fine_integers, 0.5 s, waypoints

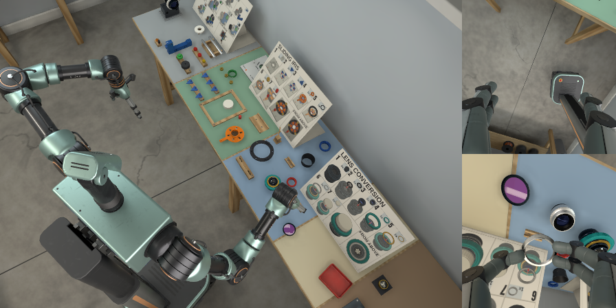R 569 -344 102, 35 -8 -94, -2 100 -9, 38, tips 0 -29 130, 12 26 131, -12 26 131. L 395 423 274, 0 0 -100, 0 -100 0, 126, tips 0 75 145, 12 -74 147, -12 -74 147. Base. Camera -11 -474 1535, 36 29 -88, 65 -76 1
56895,-34404,10198,-564,27865,-1214,3771,0,-2861,12995,1151,2630,13091,-1151,2611,13115,39533,42304,27390,31415,2,-40,12610,0,7515,14544,1152,-7409,14653,-1151,-7409,14653,0,0,0

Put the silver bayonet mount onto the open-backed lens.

60218,-25121,9045,-11021,27462,-1219,2312,0,-2068,12677,1151,2036,12885,-1152,1923,12893,39524,42325,27385,31410,1,-34,12610,0,7515,14544,1152,-7409,14653,-1151,-7409,14653,4,-13,0
